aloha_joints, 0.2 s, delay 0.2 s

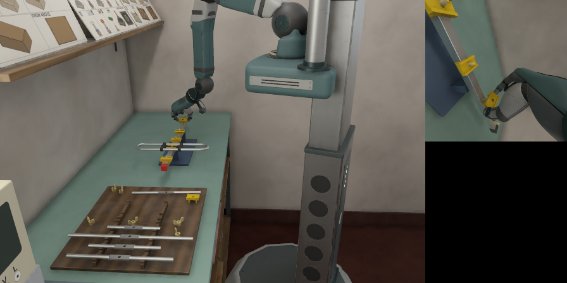R joints 12 66 114 -48 -47, 564 -126 106, 23 -50 -83, 92 40 0, 22, tips 16 20 124, 15 70 125, 7 44 63. Torso joints 792. Base. Camera -258 1147 623, 43 -82 -39, -89 -46 -3
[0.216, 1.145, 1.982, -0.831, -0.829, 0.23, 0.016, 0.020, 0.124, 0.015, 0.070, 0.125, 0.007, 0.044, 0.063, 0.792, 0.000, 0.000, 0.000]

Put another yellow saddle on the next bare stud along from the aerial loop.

[0.217, 1.119, 1.999, -0.821, -0.829, 0.07, 0.016, 0.030, 0.123, 0.016, 0.062, 0.124, 0.007, 0.044, 0.063, 0.792, 0.000, 0.000, 0.000]
